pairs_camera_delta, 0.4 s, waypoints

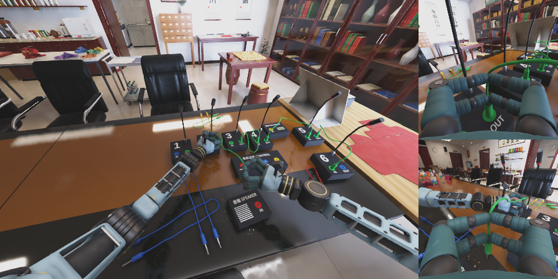R 114 104 509, -84 -26 47, 53 -58 62, 0, tips 19 -5 109, 19 8 109, -19 8 109, -19 -8 109. L 35 -23 741, 53 -55 65, 84 43 -32, 0, tips 19 5 109, 19 -7 109, -19 -6 109, -19 7 109. Base. Head 0 44. Camera 598, 0 -72 -69

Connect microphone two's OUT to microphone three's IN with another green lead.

R: position x=+0 y=+0 z=+0 rotation rx=-0.1 ry=+0.0 rz=+0.0 thumb thumb_x=+0 thumb_y=+3 thumb_z=-2 index index_x=+0 index_y=-6 index_z=-4 middle middle_x=+0 middle_y=-5 middle_z=-3 ring ring_x=+0 ring_y=+5 ring_z=-4 | L: position x=+0 y=+9 z=+9 rotation rx=-0.3 ry=-0.1 rz=+0.0 thumb thumb_x=+0 thumb_y=-7 thumb_z=-6 index index_x=+0 index_y=+12 index_z=-10 middle middle_x=+0 middle_y=+11 middle_z=-9 ring ring_x=+0 ring_y=-11 ring_z=-9 | base forward=+0 left=+0 turn_left=+0.0
